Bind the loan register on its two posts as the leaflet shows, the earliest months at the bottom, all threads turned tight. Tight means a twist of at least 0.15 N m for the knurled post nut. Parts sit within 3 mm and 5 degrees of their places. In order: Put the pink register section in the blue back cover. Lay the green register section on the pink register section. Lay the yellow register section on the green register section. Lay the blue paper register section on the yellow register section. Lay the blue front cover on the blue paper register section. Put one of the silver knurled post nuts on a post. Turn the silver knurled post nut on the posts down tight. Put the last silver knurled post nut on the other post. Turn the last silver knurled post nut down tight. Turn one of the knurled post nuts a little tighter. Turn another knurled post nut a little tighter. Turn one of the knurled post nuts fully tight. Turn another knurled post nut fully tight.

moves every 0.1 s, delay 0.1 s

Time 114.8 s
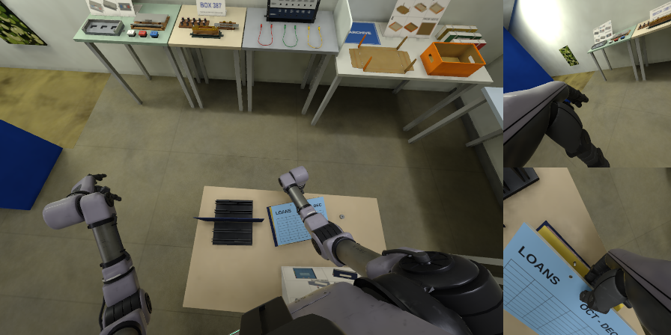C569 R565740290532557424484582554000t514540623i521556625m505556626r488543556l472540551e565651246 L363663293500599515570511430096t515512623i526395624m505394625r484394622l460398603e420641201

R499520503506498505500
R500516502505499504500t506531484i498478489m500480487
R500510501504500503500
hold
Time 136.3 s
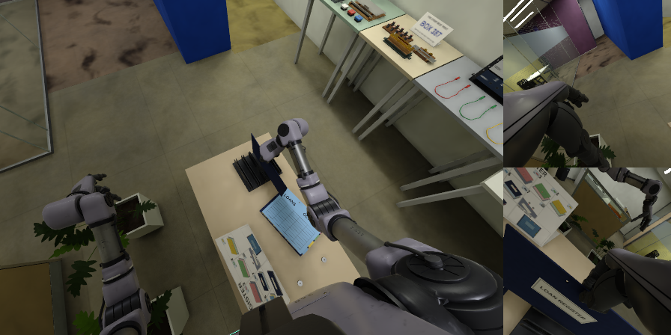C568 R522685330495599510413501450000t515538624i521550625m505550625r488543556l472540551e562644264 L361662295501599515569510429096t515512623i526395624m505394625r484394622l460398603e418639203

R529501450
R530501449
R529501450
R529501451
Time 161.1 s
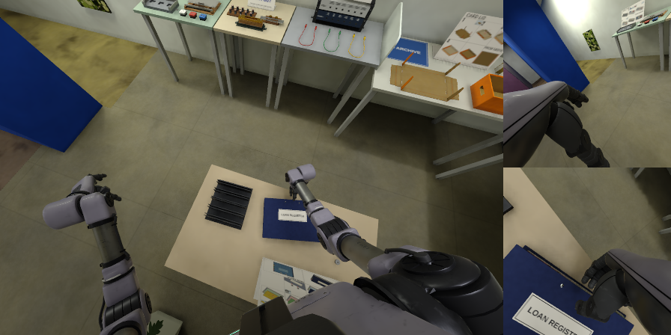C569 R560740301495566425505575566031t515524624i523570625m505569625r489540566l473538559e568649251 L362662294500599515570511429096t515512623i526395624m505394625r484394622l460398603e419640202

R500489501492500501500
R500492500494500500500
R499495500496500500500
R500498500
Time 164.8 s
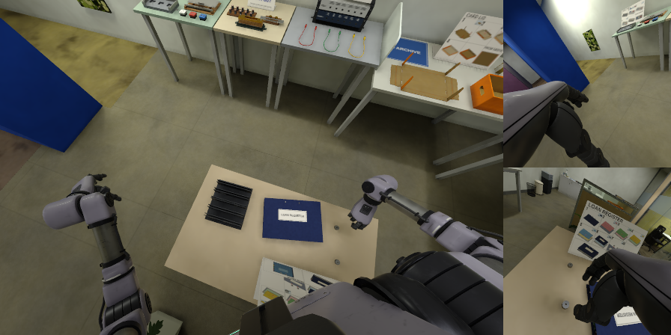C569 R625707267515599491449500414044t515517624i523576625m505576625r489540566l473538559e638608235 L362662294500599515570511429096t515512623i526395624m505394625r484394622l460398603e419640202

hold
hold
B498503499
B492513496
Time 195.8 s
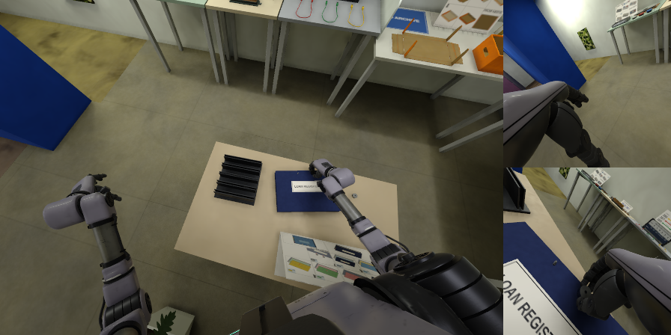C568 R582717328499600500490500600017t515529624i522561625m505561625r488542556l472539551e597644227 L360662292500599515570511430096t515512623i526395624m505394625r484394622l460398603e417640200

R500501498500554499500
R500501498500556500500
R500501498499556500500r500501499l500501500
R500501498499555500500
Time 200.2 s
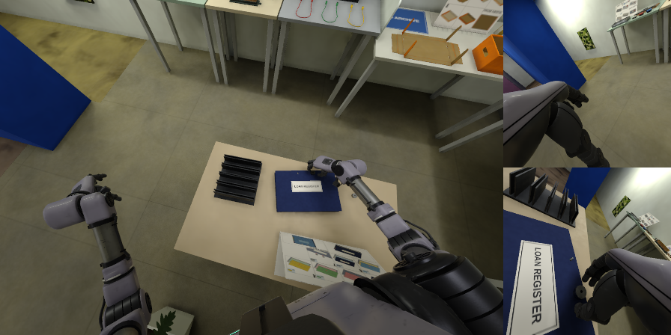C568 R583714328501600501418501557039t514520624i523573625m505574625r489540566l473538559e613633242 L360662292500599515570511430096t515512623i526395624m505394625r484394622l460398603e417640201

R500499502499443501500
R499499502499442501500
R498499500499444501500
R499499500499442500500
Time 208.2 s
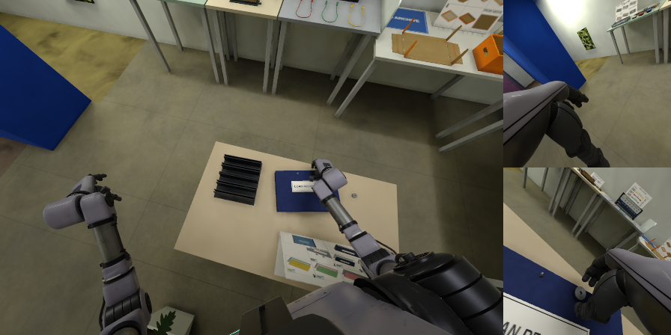C568 R582713327501600500491500600038t515520624i523573625m505573625r489540566l473538559e600642227 L360662292500599515570510429096t515512623i526395624m505394625r484394622l460398603e417640201

R501499502500453502500
R501500501500454501500
R501499501500453501500
R500499501499453501500
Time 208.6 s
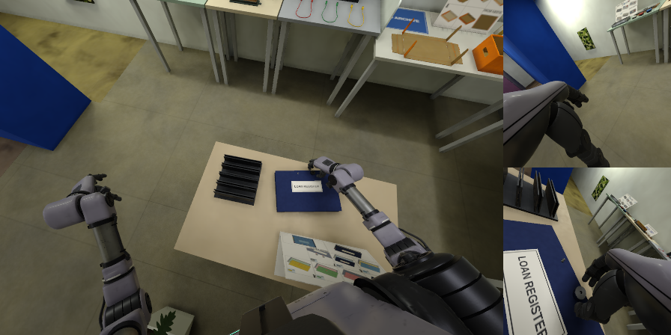C568 R583714327501600501430500572038t515520624i523573625m505573625r489540566l473538559e613634237 L360662292500599515570511430096t515512623i526395624m505394625r484394622l460398603e417640201

R500498502499449501500
R499498502499445501500
R499498501499444501500
R499499501499443501500
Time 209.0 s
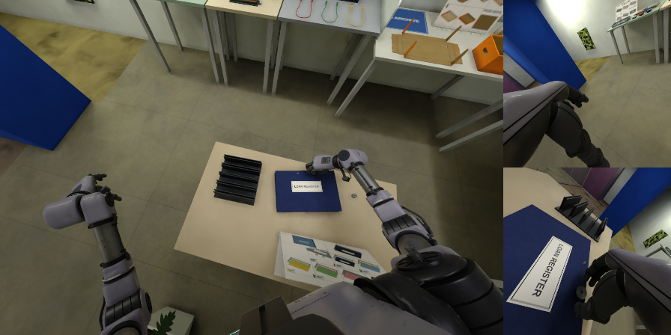C568 R583713328501600502400501505038t515520624i523573625m505573625r489540566l473538559e608633255 L360662292500599515570511430096t515512623i526395624m505394625r484394622l460398603e417640200

R499499501499442501500
R499499501498443500500
R499499500498444499500
R498499500499444499500
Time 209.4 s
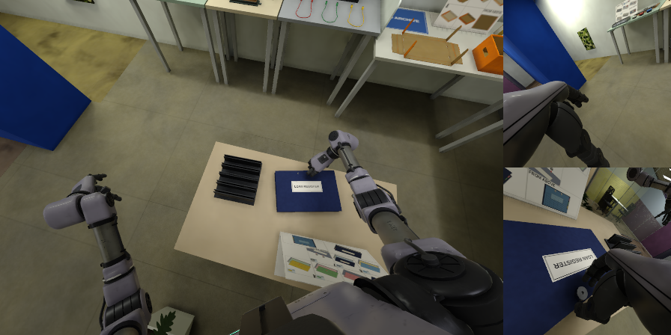C568 R583713328499600502428500430038t515520624i523573625m505573625r489540566l473538559e588634275 L360662292500599515570511430096t515512623i526395624m505394625r484394622l460398603e417640200

R498498500499451499500
R499498499499462498500
R500499500499478498500
R499500500499491499500
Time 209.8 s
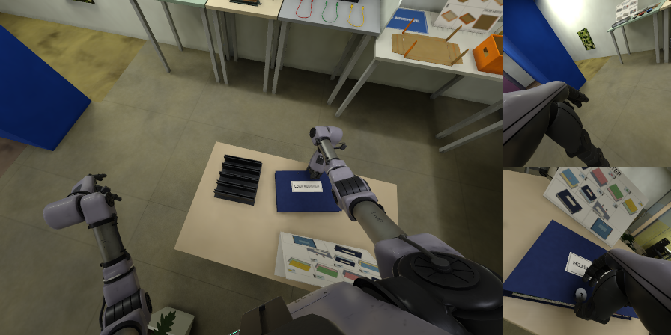C568 R583713328499600501476500403038t515520624i523573625m505573625r489540566l473538559e575633281 L360662292500599515570511430096t515512623i526395624m505394625r484394622l460398603e417640200

hold
hold
hold
hold
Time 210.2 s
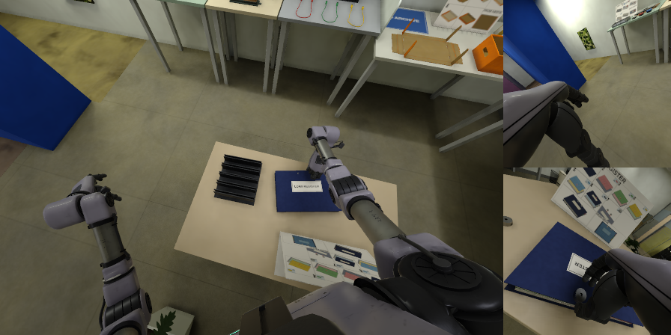C568 R582713328499600500478500403038t515520624i523573625m505573625r489540566l473538559e574633281 L360662292500599515570511430096t515512623i526395624m505394625r484394622l460398603e417640200

R500506500t500503500i500498500m500497500
R500511499500501500500t500505500i500496500m500495500
R499511499500502500500m500495500
R499507500t500504500i500496500m500495500
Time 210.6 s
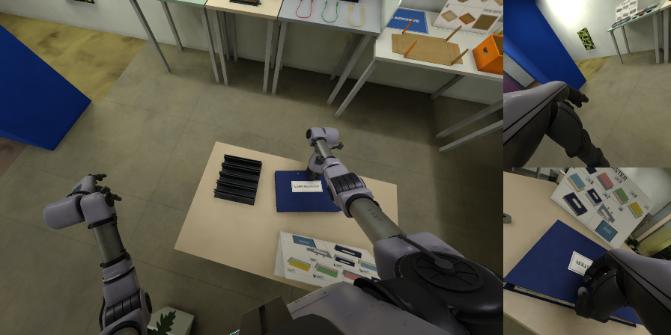C568 R582716328499600500476500403031t515524624i523570625m505569625r489540566l473538559e572631284 L360662292500599515570511430096t515512623i526395624m505394625r484394622l460398603e417640200

R500503500t500504500i500496500m500495500
R500501500500501500500i500496500m500495500
R501501500500502500500t500504500i500496500m500495500
Rt500499500i500496500m500495500
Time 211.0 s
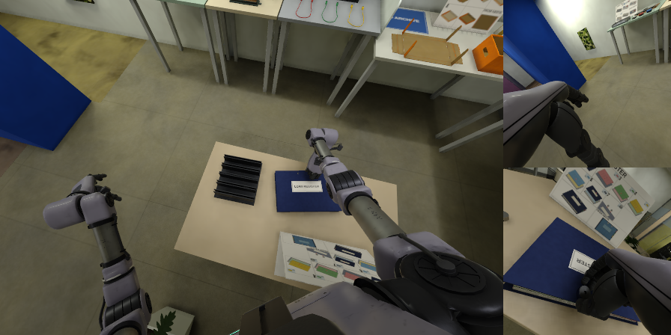C568 R582717328499600500475500403023t515527624i522567625m505564625r489540566l473538559e572630285 L360662292500599515570511430096t515512623i526395624m505394625r484394622l460398603e417640200

R500501500500503500500i500496500m500495500
R500501499500505500500i500495500m500499500
R500501500501512500500i500495500
R500501501501521500500i500495500m500501500
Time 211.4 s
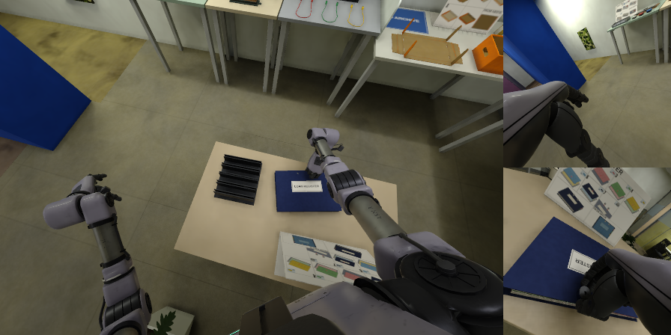C568 R582717328499600500466500406022t515525624i522562625m505562626r489540566l473538559e574630284 L360662292500599515570511430096t515512623i526395624m505394625r484394622l460398603e417640200

R500501500500536500500t500502500i500499500m500498500
R500501501500549500500t501511498i500496499m500494498r500500499l500500499
R500501501501556500500t502520495i499492497m500489496r500500497l500500497
R500501501501557501500t502524492i499489496m500487494
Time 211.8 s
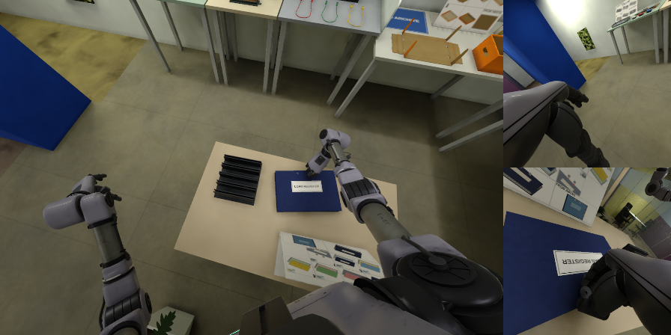C568 R582717327501600500417501444018t515529624i522561625m505562626r489540565l473538558e589634274 L360662292500599515570510430096t515512623i526395624m505394625r484394622l460398603e417640200

R500501501501556501500t502522492r500500497
R500501502501556501500i499489496r500500497l500500498
R501501502501558501500l500500498
R501501501501556501500t502521493r500500497l500500498
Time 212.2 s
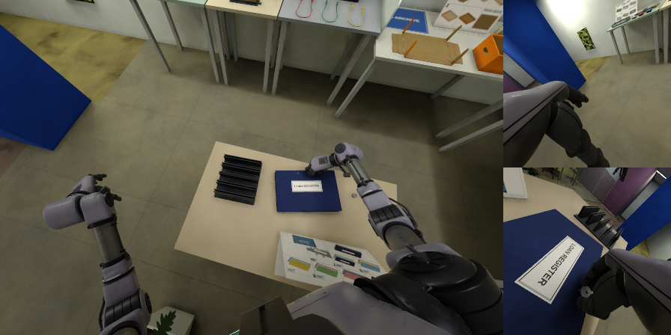C568 R582717327500600499402501519016t515530624i522560625m505562625r489540561l473538555e607635254 L360662292500599515570510429096t515512623i526395624m505394625r484394622l460398603e417640200

R502501501501555501500r500501497l500501498
R502501501501551500500
R502501500501547500500r500501497l500501498
R502501500501547500500
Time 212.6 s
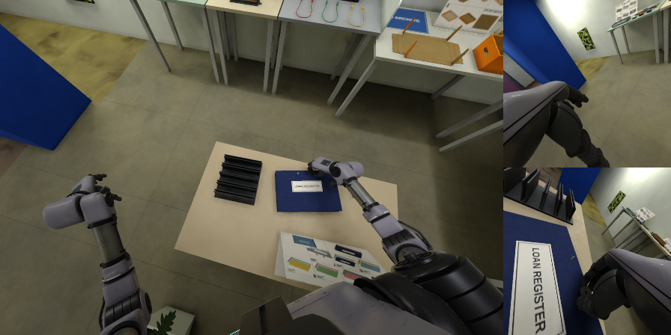C568 R582717328500600499434500575017t515530624i522561625m505562625r488541558l473538553e610636240 L360662292500599515570511430096t515512623i526395624m505394625r484394622l460398603e417640200

R502501500501548499500
R502501499501548499500r500501499l500501499
R501501499500549499500
R501501499500553499500
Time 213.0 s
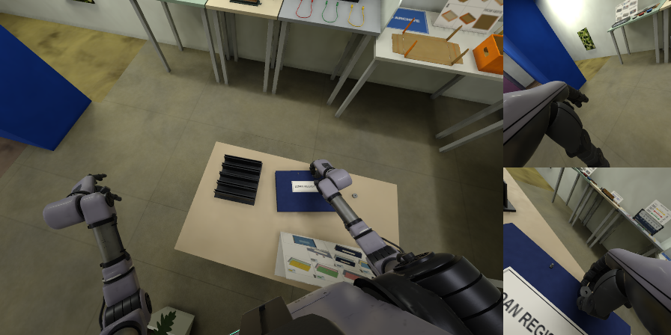C568 R582717328499600500503500600017t515530624i522561625m505562625r488542556l472539552e596644227 L360662292500599515570511430096t515512623i526395624m505394625r484394622l460398603e417640200

R501501499500557499500
R501501498500558499500
R501501498500557499500
R501501498499558499500
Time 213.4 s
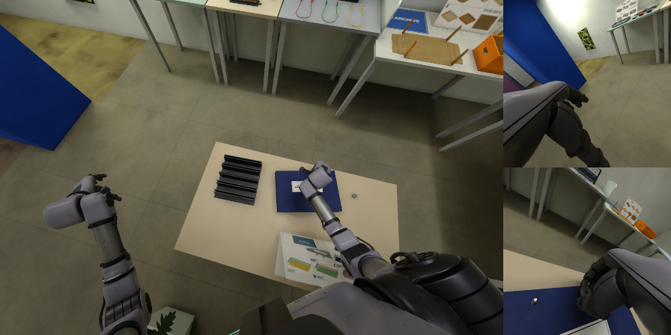C568 R582717328499600501568500574017t515530624i522561625m505562625r488542556l472540552e583649230 L360662292500599515570511430096t515512623i526395624m505394625r484394622l460398603e417640200

R500501498499557500500
R500501497499557500500
R499501497499553500500
R499501497498544500500
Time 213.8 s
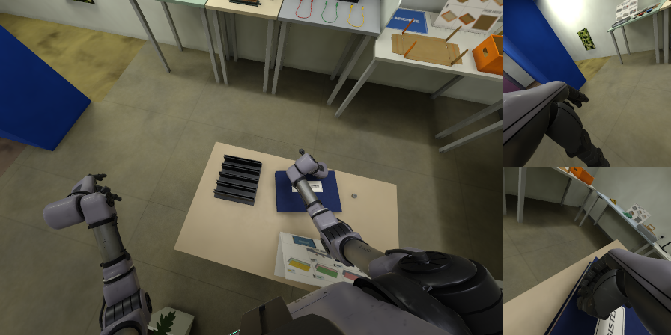C568 R582717328499600502600501503017t515530624i522560625m505562625r488542556l472540552e569650245 L360662292500599515570511430096t515512623i526395624m505394625r484394622l460398603e417640200

R498501497498538500500
R498500497499532500500
R498500497499529500500
R498501497499528501500
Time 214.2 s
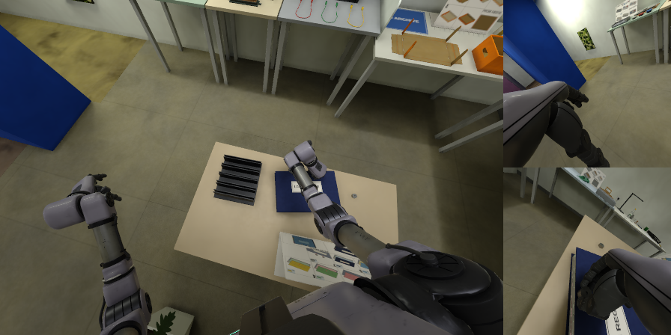C568 R583717328500600501589501454016t514530624i522560625m505562625r488542556l472540552e564646260 L360662292500599515570511430096t515512623i526395624m505394625r484394622l460398603e417640200

R498500498499528501500
R497500498499529501500
R497500498499528501500
R497500499500528501500
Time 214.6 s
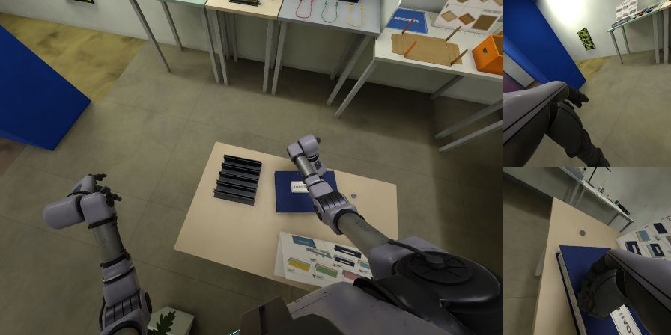C568 R583717328500600501564501423016t514530624i522559625m505562625r488542556l472540552e564641270 L360662292500599515570511430096t515512623i526395624m505394625r484394622l460398603e417640200

R497500499500521500500
hold
hold
hold
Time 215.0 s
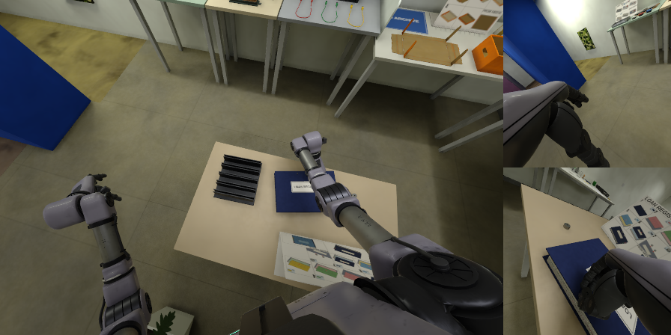C568 R583717328501600501545500411016t513530624i522559625m505563625r488542556l472540552e564637276 L360663292500599515570511430096t515512623i526395624m505394625r484394622l460398603e417640200

Rt504519494i499493497m500487495r500501500l500501499
R496500499500499501500t502509498i500497499m500494498
R495500498500497501500t500499500i500501500m500500501r500499500l500499500
R494501498500494501500m500501500r500499500l500499501
R495501498500484500500
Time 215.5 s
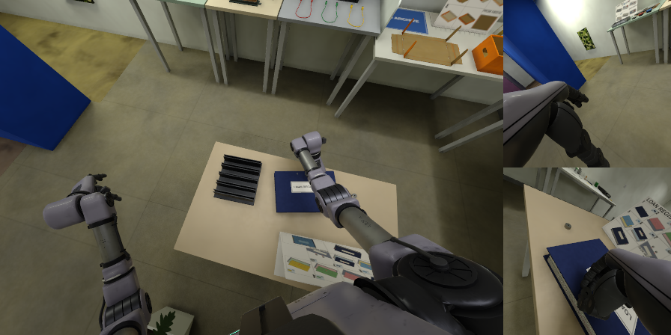C568 R582717327500600501549501413020t513528624i522561625m505563626r488542556l472539551e564638275 L360662292500599515570511430096t515512623i526395624m505394625r484394622l460398603e417640200

R496501499500475500500t499500500i500500499m500501500
R497501498500471500500t499499500i500500499m500502500
R498501499500470500500t500495500i500505500m500507500r500500502l500500501
R498501500500470500500t501492500i501511500m500511499r500499505l500499504
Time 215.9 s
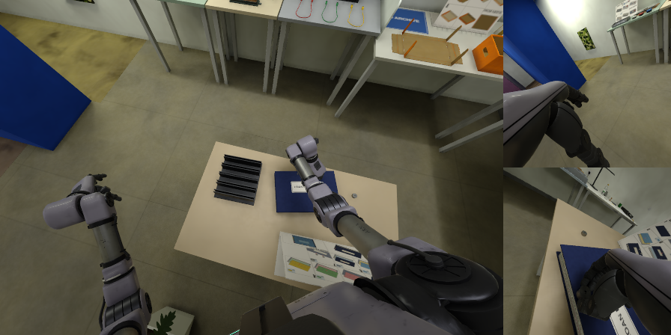C568 R582717327500600500578501437023t513526624i522564625m505565625r488542556l472539552e563643266 L360662292500599515570511430096t515512623i526395624m505394625r484394622l460398603e417640200

R499501500500470500500t502493500i501512500m500512499r500499505l500498505
R500500500500469500500i501510500m500509499r500499506l500498505
R500500499501470500500t501499500i500504500m500501500r500499505l500499504
R500500499501475500500m500497501r500499504
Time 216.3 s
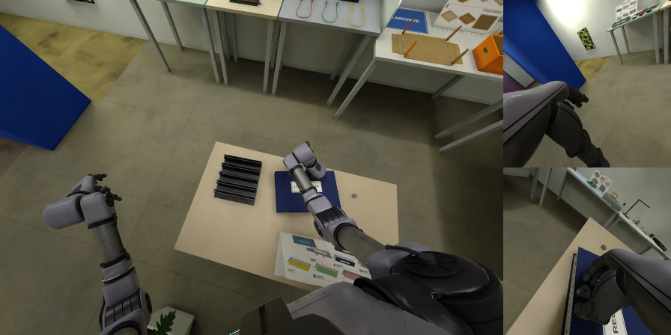C568 R581717327499600500597501476042t515520624i523576625m505577624r489540563l473537558e565647255 L360662292500599515570511430096t515512623i526395624m505394625r484394622l460398603e417640200

R500501499501481499500i500498500
R500500501501490499500i500497500r500500501l500500501
R500500500500496500500r500500501
Rt500504500i500500501m500498500
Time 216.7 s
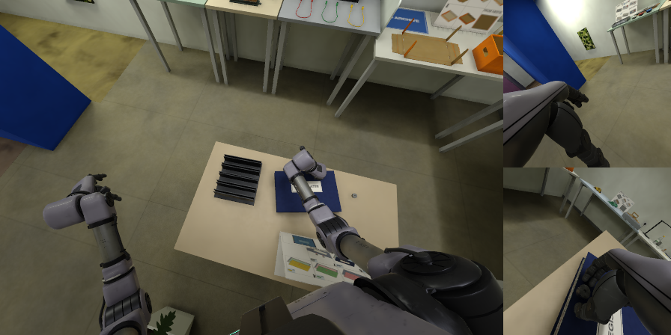C568 R581717327500600500600500494039t515520624i523573625m505573625r489540566l473537559e566649250 L360662292500599515570511430096t515512623i526395624m505394625r484394622l460398603e417640200

Rt501510499i500498500m500495499r500500498l500501498
Rt500501500i500499500m500498500r500501500l500501500
R500501501500501500500t500501500i500496500m500496500r500500501l500500501
Rt500502500i500496500m500496500r500500501
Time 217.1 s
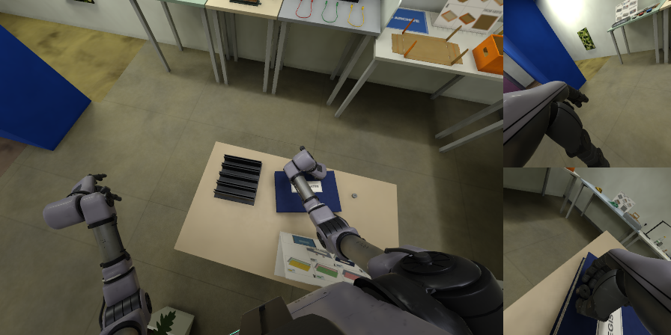C568 R581717327500600500600500493032t515524624i523572625m505570625r489540566l473538559e566649250 L360662292500599515570511430096t515512623i526395624m505394625r484394622l460398603e417640200

R501500501t500502500i500496500
R501501500500501500500t500503500i500495500m500495500
Rt500503500i500495500m500496500
Rm500496500
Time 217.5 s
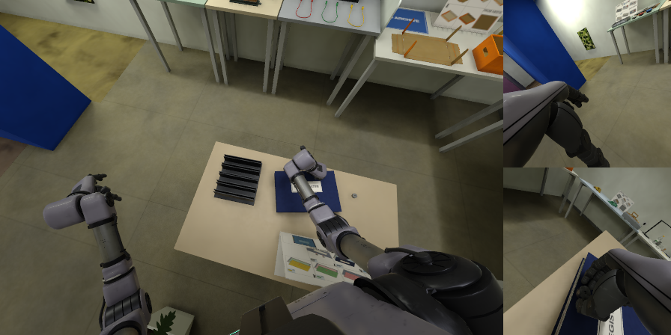C568 R582717327500600500600500492025t515527624i522568625m505564625r489540566l473538560e566649250 L360662292500599515570511430096t515512623i526395624m505394625r484394622l460398603e417640200

R500501500500501501500t500498500i499495500m500495500
Rt500498500i499495500
Ri499495500m500501500
R498501499500501500500i499494500m500502500
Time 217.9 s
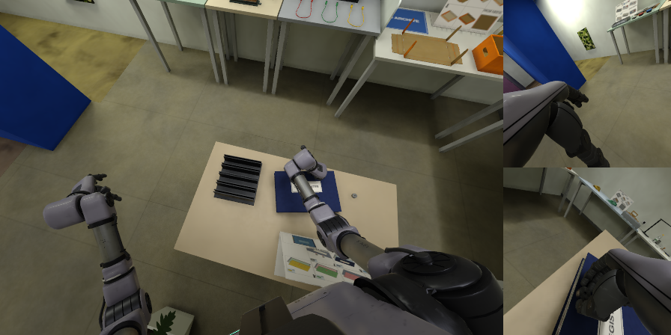C568 R582717328500600500600500491023t515525624i522564626m505561625r489540566l473538560e566649251 L360663292500599515570511430096t515512623i526395624m505394625r484394622l460398603e417640200

R498501499i499493499
R499501499500501500500i499493499
R499501499500504500500t501510498i499494497m500495498r500500499l500500499
R498501500500507501500t502520495i499490496m500491496r500500497l500500497
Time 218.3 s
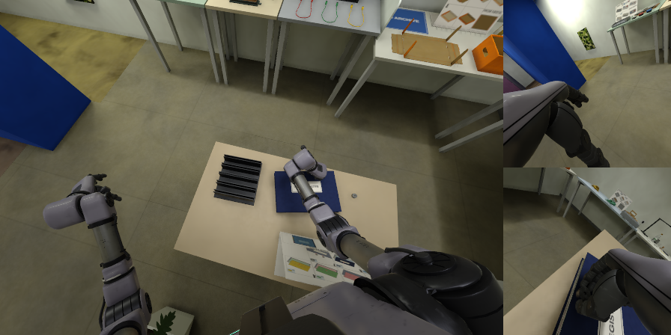C568 R582717327500600501599500489021t515526624i522560626m505562625r489540566l473538560e566649251 L360663292500599515570511430096t515512623i526395624m505394625r484394622l460398603e417640200

R498501500500511501500t503527491i499486494m500487494
R499501499500514500500i499484494r500500497
R499501499499516500500t503521494i499485495m500489496r500500497l500500498
R499500499499517500500t503517495i499487496m500491497l500500498
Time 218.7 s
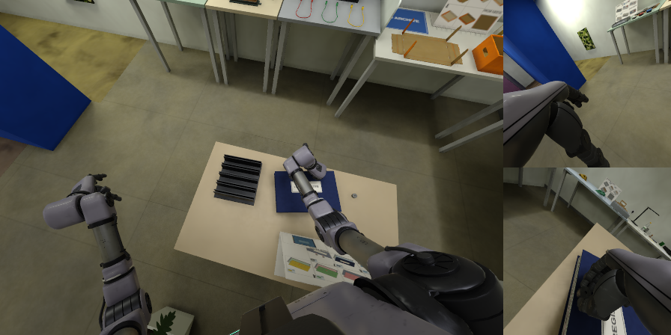C568 R582717328500600501596500474016t513529623i522560625m505561624r489540562l473538557e565648254 L360662292500599515570511430096t515512623i526395624m505394625r484394622l460398603e417640200

R499501499499517501500t505520494i499486496m500489496r500500497l500500498
R499501498500516501500t507523492i499486495m500488495r500501497l500500498
R499501498500512500500t507525491i499485494m500487494l500500498
R498501499499508500500r500501498l500501498
